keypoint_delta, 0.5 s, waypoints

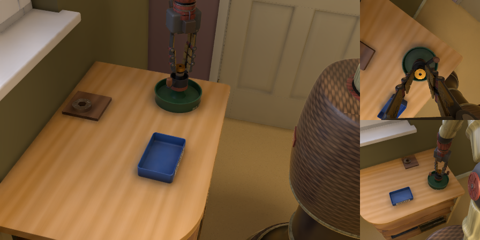R 43 628 1052, 1 100 0, 91 0 42, 39. Base. Camera 1479, 4 63 78, 100 -7 0

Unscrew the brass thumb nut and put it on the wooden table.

R500497499506500565497499436 B500500500
